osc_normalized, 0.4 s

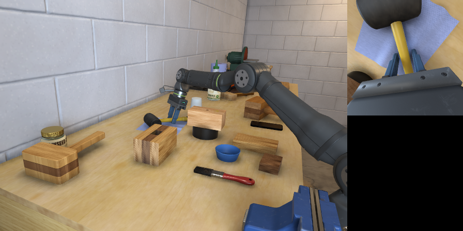R 724 -360 921, 18 24 -95, 80 -60 0, 37. Camera 232 673 1318, 40 -86 -31, -90 -43 3

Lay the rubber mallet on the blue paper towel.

[-0.079, -0.057, 0.425, 0.000, 0.000, 0.000, -0.80]
